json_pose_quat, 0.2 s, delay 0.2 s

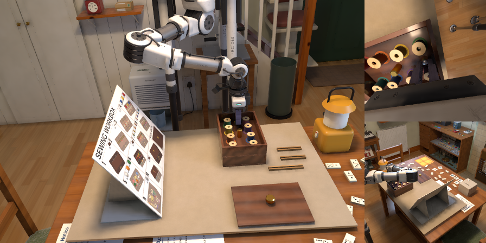R 525 123 99, 0 2 -100, -100 8 0, 15. Base. Camera 1531 -43 789, -83 -5 -56, 1 100 -9
{"arm": {"position": [0.525, 0.123, 0.099], "rotation": [0.005, -0.677, 0.736, 0.006], "gripper": 0.015}, "base": [0.000, 0.000, 0.000]}

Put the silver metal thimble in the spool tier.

{"arm": {"position": [0.525, 0.123, 0.101], "gripper": 0.029}}
